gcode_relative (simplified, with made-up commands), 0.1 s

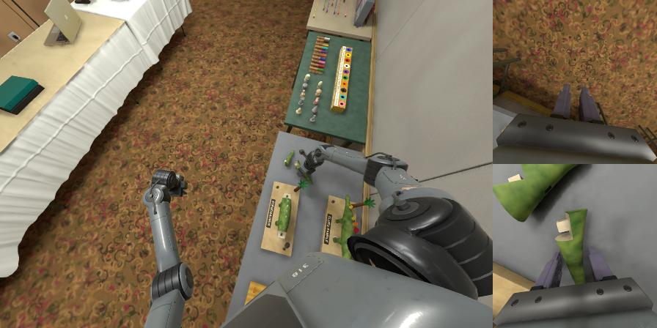R 283 -516 -4, 0 0 -100, 1 -100 0, 51. L 531 133 171, 0 0 -100, 87 -50 0, 20. Base. Camera 206 -31 995, 30 -20 -93, -56 -83 0

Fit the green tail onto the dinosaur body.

T1 G91 G1 X0.0 Y0.0 Z0.0 A0.0 B0.0 C0.0 S10.7
